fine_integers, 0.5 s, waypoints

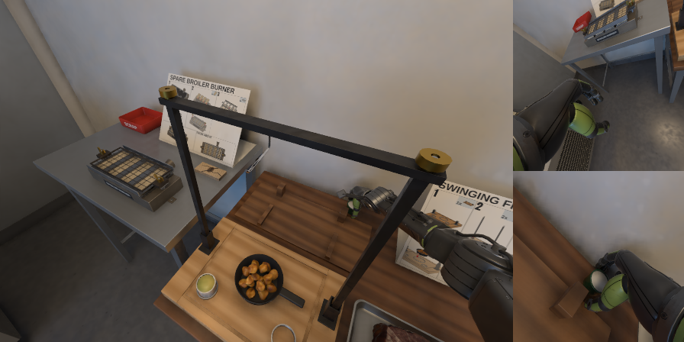R 666 -384 770, 12 -3 -99, 96 -26 12, 70, tips 15 4 125, 24 89 126, 7 89 125, -10 40 66, -21 39 60. L 180 579 1024, -2 -1 -100, -100 -9 2, 42, tips 15 -18 124, 24 -75 125, 7 -76 125, -10 -40 66, -22 -39 60. Base. Head 0 41. Camera 106 1 1436, 76 0 -65, 0 -100 0
66571,-38426,76973,24133,18518,1184,7033,1508,367,12454,2373,8873,12551,651,8925,12548,-966,4016,6593,-2142,3938,5956,17998,57918,102413,23049,-21036,-22,4211,1516,-1827,12436,2395,-7518,12538,656,-7558,12517,-1008,-4048,6603,-2157,-3885,5974,0,0,0,-11,7079

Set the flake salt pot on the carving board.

66576,-38411,76981,24130,18520,1184,4829,1506,1495,12455,2375,7639,12553,650,7972,12560,-968,4015,6543,-2126,3947,5957,18012,57918,102411,23060,-21046,-18,4249,1504,-1838,12436,2418,-7490,12527,641,-7641,12512,-1017,-4011,6557,-2097,-3895,5907,2,2,-1,-17,7079
